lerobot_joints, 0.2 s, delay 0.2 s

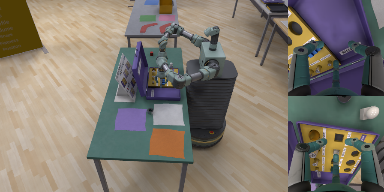R joints 110 33 -105 107 -105 99 62, 467 -142 111, -1 -1 -100, -93 37 1, 54, tips 0 -35 147, 30 18 146, -30 17 146. L joints 97 40 -89 107 -120 115 115, 474 181 104, -1 -1 -100, 7 100 -1, 71, tips 0 44 147, 38 -22 147, -38 -22 146. Torso joints 253. Base. Camera 485 1786 1354, 7 -75 -66, -100 -7 -4
{"right_j1.pos": 109.8, "right_j2.pos": 33.2, "right_j3.pos": -104.5, "right_j4.pos": 106.9, "right_j5.pos": -105.3, "right_j6.pos": 99.3, "right_j7.pos": 61.7, "right_grip.pos": 38, "right_thumb_x.pos": 0.0, "right_thumb_y.pos": -35.0, "right_thumb_z.pos": 146.6, "right_index_x.pos": 30.2, "right_index_y.pos": 17.6, "right_index_z.pos": 146.3, "right_middle_x.pos": -30.3, "right_middle_y.pos": 17.4, "right_middle_z.pos": 146.4, "left_j1.pos": 97.5, "left_j2.pos": 39.9, "left_j3.pos": -88.5, "left_j4.pos": 107.1, "left_j5.pos": -120.3, "left_j6.pos": 114.7, "left_j7.pos": 115.3, "left_grip.pos": 50, "left_thumb_x.pos": 0.0, "left_thumb_y.pos": 44.0, "left_thumb_z.pos": 146.9, "left_index_x.pos": 37.7, "left_index_y.pos": -21.8, "left_index_z.pos": 146.5, "left_middle_x.pos": -37.8, "left_middle_y.pos": -21.8, "left_middle_z.pos": 146.5, "t1.pos": 253.3, "forward.pos": 0.0, "left.pos": 0.0, "turn_left.pos": 0.0}

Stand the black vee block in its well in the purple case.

{"right_j1.pos": 112.3, "right_j2.pos": 43.9, "right_j3.pos": -109.5, "right_j4.pos": 104.9, "right_j5.pos": -106.2, "right_j6.pos": 99.6, "right_j7.pos": 40.2, "right_grip.pos": 38, "right_thumb_x.pos": 0.0, "right_thumb_y.pos": -34.6, "right_thumb_z.pos": 146.6, "right_index_x.pos": 30.3, "right_index_y.pos": 17.7, "right_index_z.pos": 146.3, "right_middle_x.pos": -30.3, "right_middle_y.pos": 17.5, "right_middle_z.pos": 146.3, "left_j1.pos": 100.2, "left_j2.pos": 48.5, "left_j3.pos": -92.8, "left_j4.pos": 101.4, "left_j5.pos": -120.2, "left_j6.pos": 114.1, "left_j7.pos": 98.1, "left_grip.pos": 50, "left_thumb_x.pos": 0.0, "left_thumb_y.pos": 44.2, "left_thumb_z.pos": 146.9, "left_index_x.pos": 37.9, "left_index_y.pos": -22.0, "left_index_z.pos": 146.5, "left_middle_x.pos": -38.4, "left_middle_y.pos": -21.8, "left_middle_z.pos": 146.4, "t1.pos": 253.3, "forward.pos": 0.1, "left.pos": -0.1, "turn_left.pos": 0.0}
